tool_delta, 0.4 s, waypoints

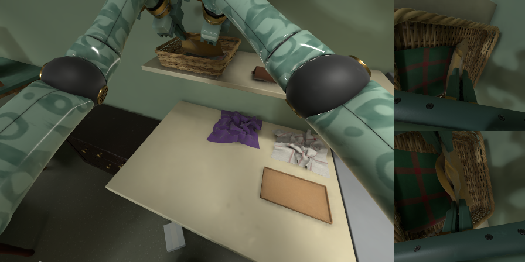R 48 156 582, 1 69 72, 28 -70 66, 3. L -49 154 618, 40 71 58, 28 -70 66, 3. Base. Head 6 46. Camera 1406, 0 72 70, 100 0 0

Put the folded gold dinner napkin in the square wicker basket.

R499477501512501504497 L500476501514500498497
